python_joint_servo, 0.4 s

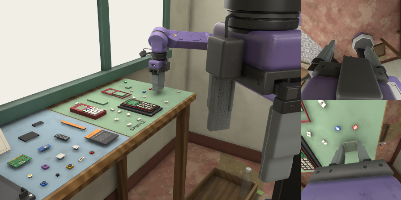R joints 121 131 58 127 30 118 7, 267 -504 30, 0 -1 -100, -71 -70 0, 39. L joints 161 -14 -30 101 47 -82 -10, 462 362 276, 0 0 -100, 0 -100 0, 94. Torso joints 691. Base. Camera 640 590 432, -27 -89 -37, -96 29 1
right.servo_j([2.103, 2.279, 1.015, 2.225, 0.525, 2.054, 0.122])
right.gripper.move(0.039)
left.servo_j([2.805, -0.245, -0.526, 1.770, 0.812, -1.439, -0.182])
left.gripper.move(0.094)
torso.move(0.691)
base.move(0.000, 0.000, 0.000)

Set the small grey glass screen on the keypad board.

right.servo_j([2.270, 2.042, 0.863, 2.215, 0.582, 2.094, 0.374])
right.gripper.move(0.035)
left.servo_j([2.804, -0.244, -0.526, 1.769, 0.812, -1.439, -0.182])
